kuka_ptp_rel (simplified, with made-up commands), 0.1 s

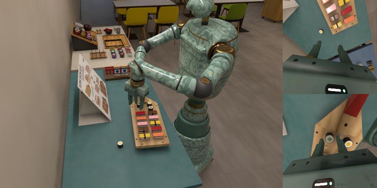R joints 73 10 -95 80 -139 95 113, 444 -5 861, -1 -1 -100, -93 -38 1, 39. L joints 86 46 -72 86 124 -123 -57, 539 295 1073, 4 0 -100, -68 73 -3, 55. Torso joints 377. Base. Camera 734 1101 1713, -22 -79 -57, -97 26 1

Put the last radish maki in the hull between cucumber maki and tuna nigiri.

R: PTP_REL {A1 2.09, A2 3.07, A3 0.52, A4 4.95, A5 0.72, A6 2.04, A7 0.48}
L: PTP_REL {A1 -3.37, A2 -2.02, A3 2.08, A4 -2.85, A5 -6.20, A6 3.86, A7 -9.15}
L: GRIP(50.0)
